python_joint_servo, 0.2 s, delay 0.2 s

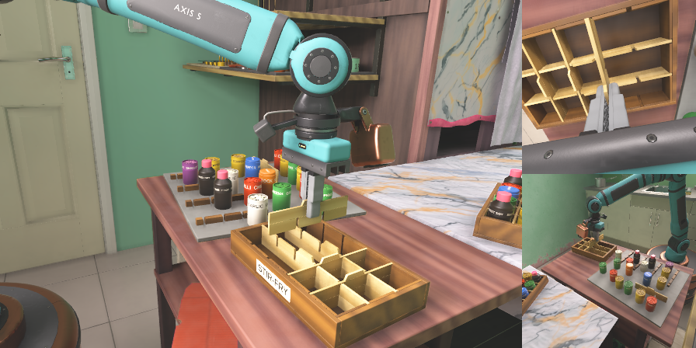R joints 35 16 94 0 70 -39, 668 -428 109, 0 0 -100, -6 100 0, 3. Camera 332 -891 347, 44 84 -31, 89 -46 2
arm.servo_j([0.615, 0.280, 1.636, 0.003, 1.222, -0.680])
arm.gripper.move(0.003)

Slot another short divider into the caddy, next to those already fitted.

arm.servo_j([0.624, 0.296, 1.663, -0.002, 1.175, -0.688])
arm.gripper.move(0.000)
